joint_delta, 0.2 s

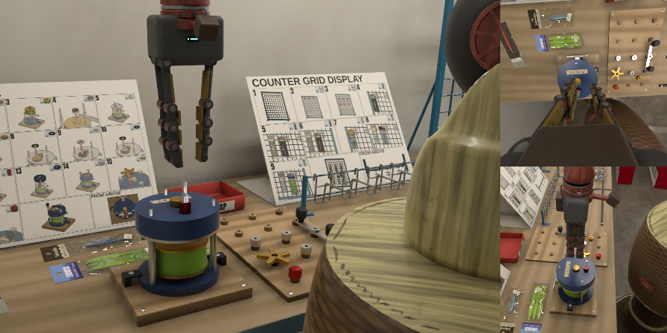R joints 18 -6 33 114 -1 39 22, 420 -131 213, 0 -1 -100, -64 -76 1, 29. Torso joints 269. Camera 84 472 385, 36 -89 -28, -93 -38 2

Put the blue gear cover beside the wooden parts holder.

R480514508494511485512500
